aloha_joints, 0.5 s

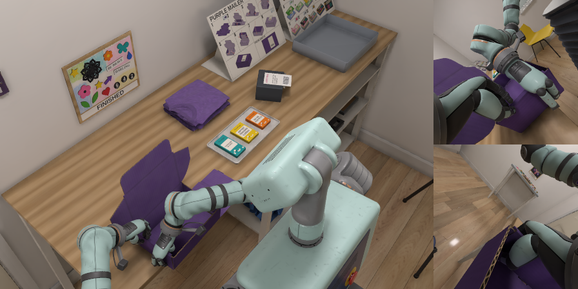R joints 47 12 -51 91 79 -82 -2, 386 100 822, 0 0 -100, -1 100 0, 3, tips 12 26 103, 17 41 104, 3 42 103. L joints 37 40 -27 100 113 -84 -25, 456 109 895, 1 -23 -97, -5 97 -23, 6, tips 13 -30 104, 18 -48 105, 3 -49 105. Torso joints 256. Base. Camera -118 451 1974, 45 -52 -73, -76 -65 0
[0.653, 0.705, -0.472, 1.740, 1.964, -1.473, -0.430, 0.07, 0.013, -0.030, 0.104, 0.018, -0.048, 0.105, 0.003, -0.049, 0.105, 0.825, 0.217, -0.891, 1.590, 1.384, -1.435, -0.037, 0.04, 0.012, 0.026, 0.103, 0.017, 0.041, 0.104, 0.003, 0.042, 0.103, 0.256, 0.000, 0.000, 0.000]

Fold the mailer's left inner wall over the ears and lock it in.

[0.642, 0.684, -0.479, 1.715, 1.938, -1.457, -0.454, 0.07, 0.013, -0.030, 0.104, 0.018, -0.049, 0.106, 0.004, -0.049, 0.107, 0.827, 0.216, -0.890, 1.586, 1.385, -1.435, -0.039, 0.00, 0.016, 0.061, 0.084, 0.015, 0.017, 0.089, 0.004, 0.030, 0.095, 0.256, 0.000, 0.000, 0.000]
